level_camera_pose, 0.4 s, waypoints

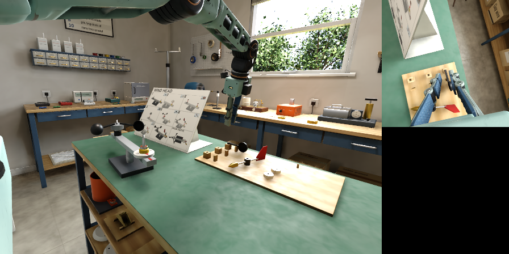R 171 144 761, -4 94 33, 68 -22 70, 25. Base. Camera 294, 1 23 97, 100 -2 0
R543536440496594533568478570025 B500500500

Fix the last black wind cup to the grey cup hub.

R548553441497594533568478569025
